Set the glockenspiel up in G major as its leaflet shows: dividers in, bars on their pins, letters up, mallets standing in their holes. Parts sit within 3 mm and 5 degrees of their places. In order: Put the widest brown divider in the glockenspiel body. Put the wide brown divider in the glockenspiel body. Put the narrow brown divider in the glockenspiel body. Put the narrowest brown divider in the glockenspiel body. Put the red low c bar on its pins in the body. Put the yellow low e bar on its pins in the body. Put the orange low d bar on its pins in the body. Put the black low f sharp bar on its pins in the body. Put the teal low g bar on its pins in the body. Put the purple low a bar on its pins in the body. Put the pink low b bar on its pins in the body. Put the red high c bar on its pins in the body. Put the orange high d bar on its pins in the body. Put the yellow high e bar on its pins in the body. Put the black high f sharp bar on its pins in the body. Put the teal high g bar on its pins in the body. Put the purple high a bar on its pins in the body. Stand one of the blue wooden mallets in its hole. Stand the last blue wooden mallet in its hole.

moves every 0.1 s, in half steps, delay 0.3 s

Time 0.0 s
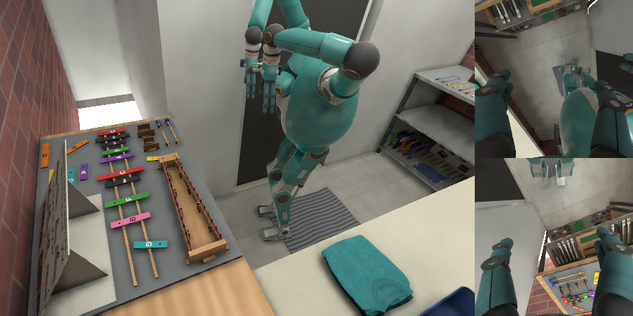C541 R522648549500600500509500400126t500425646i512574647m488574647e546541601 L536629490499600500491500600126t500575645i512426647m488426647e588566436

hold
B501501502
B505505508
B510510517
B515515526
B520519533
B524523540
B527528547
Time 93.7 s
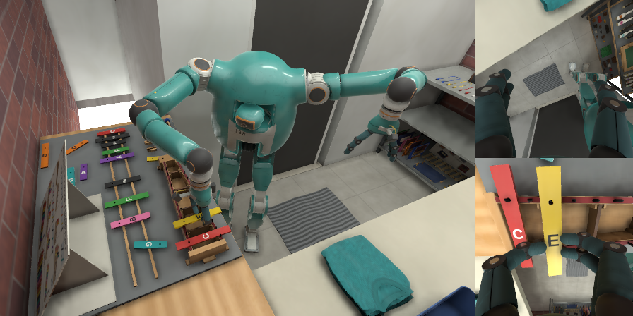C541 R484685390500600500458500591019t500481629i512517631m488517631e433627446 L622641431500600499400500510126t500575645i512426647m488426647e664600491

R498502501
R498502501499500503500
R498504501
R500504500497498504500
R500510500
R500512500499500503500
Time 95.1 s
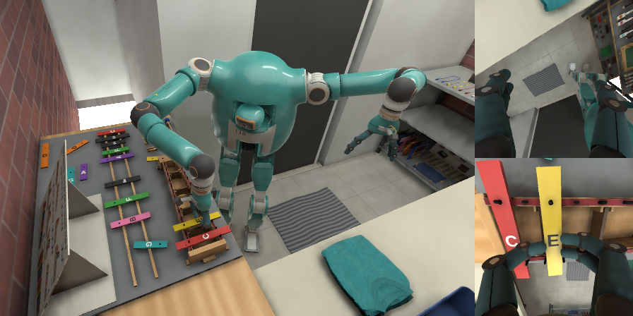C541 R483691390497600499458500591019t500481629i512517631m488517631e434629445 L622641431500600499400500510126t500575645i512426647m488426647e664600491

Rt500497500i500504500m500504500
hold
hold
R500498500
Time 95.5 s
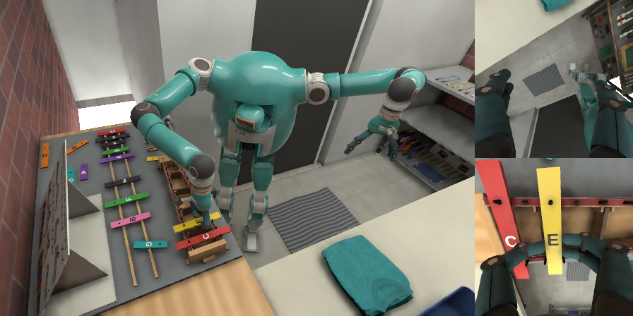C541 R483691390497600499458500591024t500478629i512519631m488519631e434629446 L622641431500600499400500510126t500575645i512426647m488426647e664600491

R500490500
R500478500500502500500
R498462501501512497500
R495450503503522496500
R480456510503528496500
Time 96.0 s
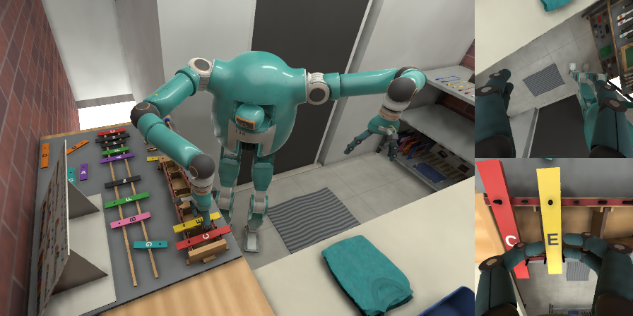C541 R483690390497600499458500591027t500477629i512521631m488521631e434629445 L622641431500600499400500510126t500575645i512426647m488426647e664600491

R464472518502534495500
R441486530501540493500
R423496542501544493500
R412500548503550492500
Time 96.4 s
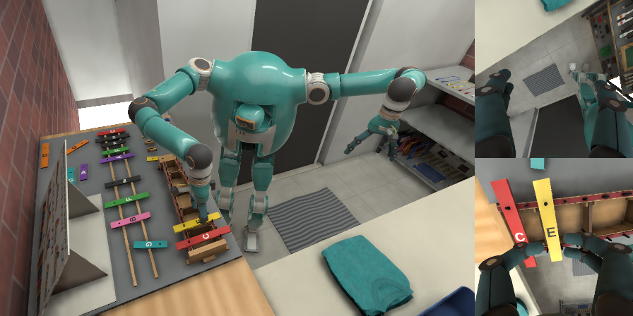C541 R481681391499600500471500596027t500477629i512521631m488521631e431624446 L622641431500600499400500510126t500575645i512426647m488426647e664600491

R407500550503552492500
R408498552500552491500e421480583
R408498552498552492500
R406500553498552492500
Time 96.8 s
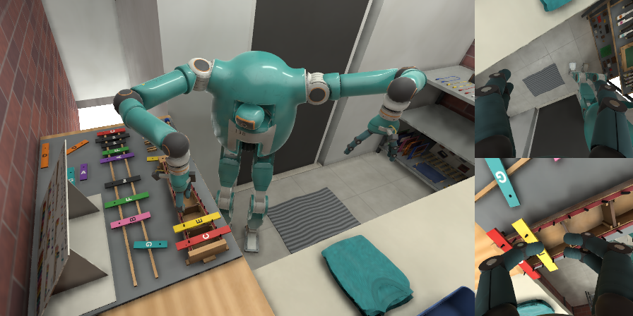C541 R466679399504600500505500600027t500477629i512521631m488521631e416624457 L622641431500600499400500510126t500575645i512426647m488426647e664600491

R407498550498552492500
R408500552498552492500
R408500552496554493500
R408500552496554493500
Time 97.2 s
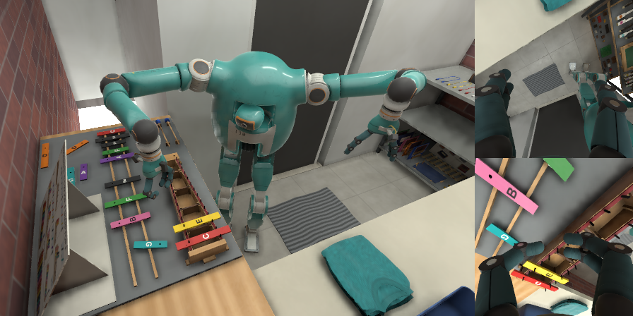C541 R445679411510599495544500590027t500477629i512521631m488521631e400619477 L622641431500600499400500510126t500575645i512426647m488426647e665601491

R408498552495552494500
R409500551493552495500
R409500551493552495500
R408500549493552495500
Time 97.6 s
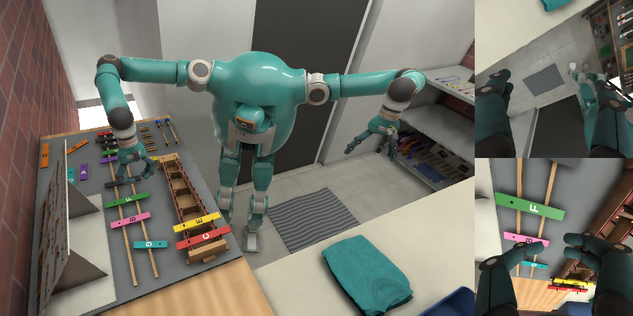C541 R425679422512599488576499565027t500477629i512521631m488521631e392611499 L622641431500600499400500510126t500575645i512426647m488426647e665601491

R408502548494552496500
R408504548493554499500
R408506548493554499500
R407506546493552499500e514474536
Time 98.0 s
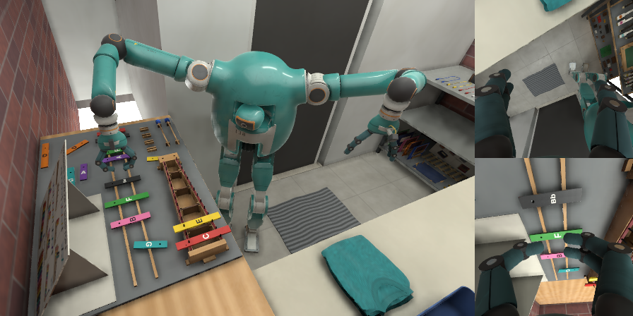C541 R405678433509597478595498530027t500477629i512521631m488521631e393598517 L622641431500600499400500510126t500575645i512426647m488426647e665601491

R405508542491552500500
R404508540491554500500
R405512542492554502500
R406510540493552504500
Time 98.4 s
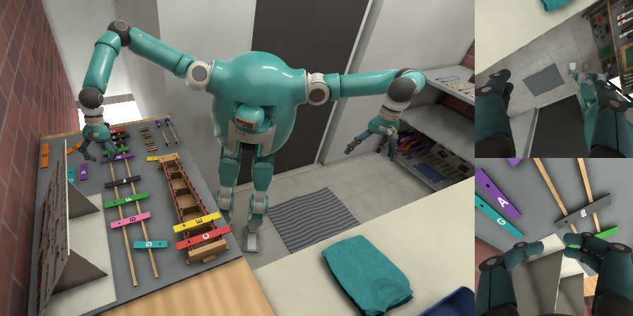C541 R384679444499596471599498489027t500477629i512521631m488521631e397590526 L622641431500600499400500510126t500575645i512426647m488426647e665601491

R405512538493552504500
R405514538494554505500
R404514536494554505500
R404514536495554507500
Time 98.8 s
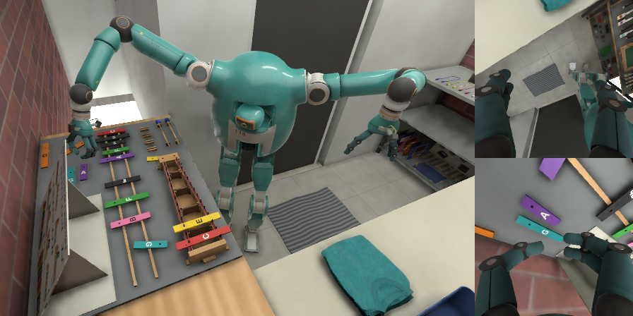C541 R362681453485594468587497451027t500477629i512521631m488521631e398587529 L622641431500600499400500510126t500575645i512426647m488426647e665601491

R405516538495552507500
R407518539496546506500
R411522541498540505500
R421526543499524503500
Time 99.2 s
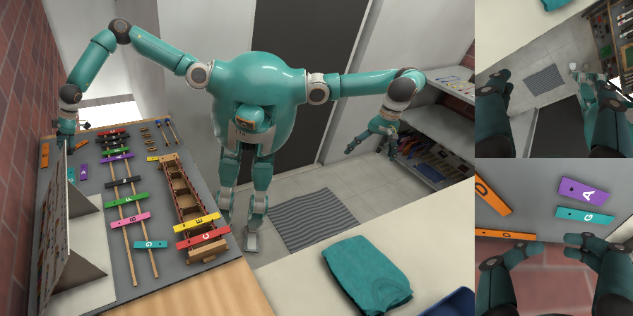C541 R340684461469591473560497420027t500477629i512521631m488521631e397589526 L622641431500600499400500510126t500575645i512426647m488426647e665601491

R433526541499508503500
R454522533
R469516523
R482508514
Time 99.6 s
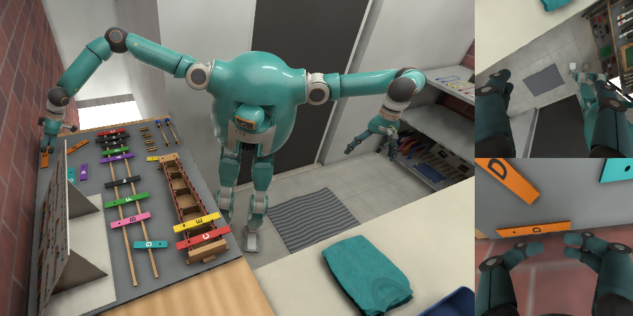C541 R321689471460590481536497407027t500477629i512521631m488521631e394596522 L622641431500600499400500510126t500575645i512426647m488426647e665601491

R490504507
hold
hold
hold
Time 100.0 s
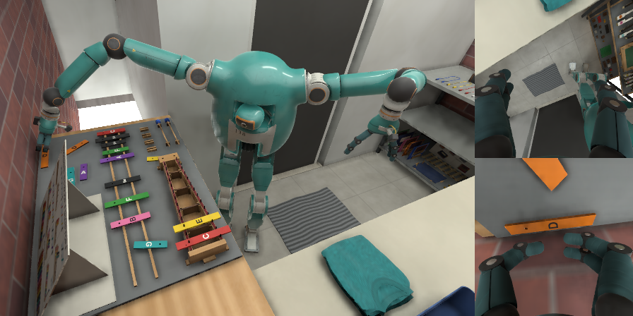C541 R313692476459589481536497407027t500477629i512521631m488521631e392601520 L622641431500600499400500510126t500575645i512426647m488426647e665601491

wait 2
Rt500497503i500503502m500503503
Rt500479511i500522511m500521511
Rt500449510i500552511m500552511
Rt500433497i500571498m500571498
Rt500440486i500561487m500562487
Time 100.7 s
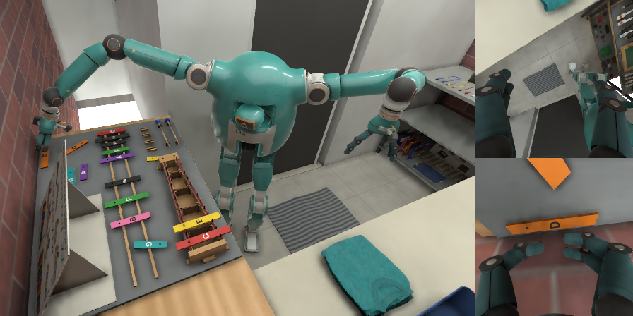C541 R313692476458589481536497407028t500477630i512522631m488522631e392601520 L622641431500600499400500510126t500575645i512426647m488426647e665601491

hold
hold
Rt500495496
Ri500502498
